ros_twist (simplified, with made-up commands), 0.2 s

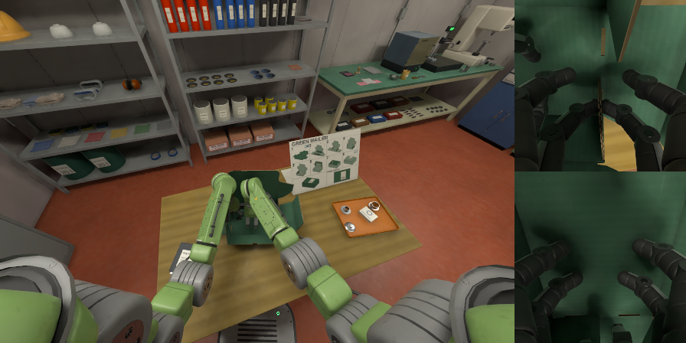R 490 38 18, 0 3 -100, -100 -4 0, 61, tips 18 -37 146, 18 39 146, -18 26 145, -18 -27 145. L 487 134 53, 2 0 -100, -4 100 0, 44, tips 18 29 145, 18 -32 146, -18 -5 146, -18 7 146. Base. Camera 106 2 813, 66 1 -75, 2 -100 0

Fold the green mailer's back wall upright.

right_twist: {linear: {x: -0.020, y: 0.002, z: 0.117}, angular: {x: 0.00, y: 0.00, z: 0.00}}
right_gripper: {position: 0.000}
right_thumb: {thumb_x: 0.000, thumb_y: 0.069, thumb_z: -0.032}
right_index: {index_x: 0.000, index_y: -0.063, index_z: -0.052}
right_middle: {middle_x: 0.000, middle_y: -0.057, middle_z: -0.040}
right_ring: {ring_x: 0.000, ring_y: 0.060, ring_z: -0.044}
left_twist: {linear: {x: 0.008, y: 0.001, z: -0.002}, angular: {x: 0.00, y: 0.00, z: 0.00}}
left_gripper: {position: 0.045}
left_thumb: {thumb_x: 0.000, thumb_y: 0.000, thumb_z: 0.000}
left_index: {index_x: 0.000, index_y: 0.000, index_z: 0.000}
left_middle: {middle_x: 0.000, middle_y: 0.000, middle_z: 0.000}
left_ring: {ring_x: 0.000, ring_y: 0.000, ring_z: 0.000}
cmd_vel: {linear: {x: 0.000, y: 0.000}, angular: {z: 0.00}}
